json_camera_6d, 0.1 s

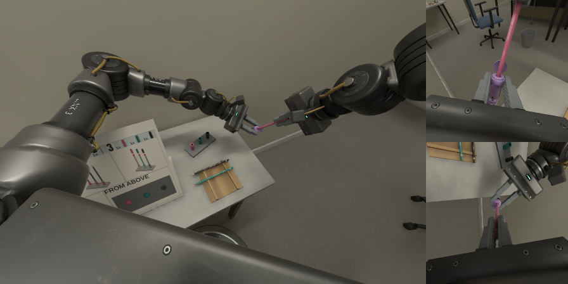R 211 -66 452, -30 12 95, -55 -83 -7, 6. L 172 -52 570, 86 45 22, -40 88 -25, 23. Base. Head 14 52. Camera 550, 0 -62 -78
{"right": {"position": [0.211, -0.066, 0.452], "rotation": [-0.780, 0.540, -0.316, -0.549, -0.833, -0.069], "gripper": 0.006}, "left": {"position": [0.172, -0.052, 0.570], "rotation": [0.309, -0.122, -0.943, -0.401, 0.883, -0.245], "gripper": 0.023}, "base": [0.000, 0.000, 0.000], "head": [0.249, 0.901]}

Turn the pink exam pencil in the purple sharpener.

{"right": {"position": [0.209, -0.064, 0.457], "rotation": [-0.951, 0.042, -0.305, -0.076, -0.992, 0.099], "gripper": 0.000}, "left": {"position": [0.173, -0.052, 0.567], "rotation": [0.303, -0.124, -0.945, -0.401, 0.883, -0.244], "gripper": 0.000}, "base": [0.000, 0.000, 0.000], "head": [0.249, 0.901]}
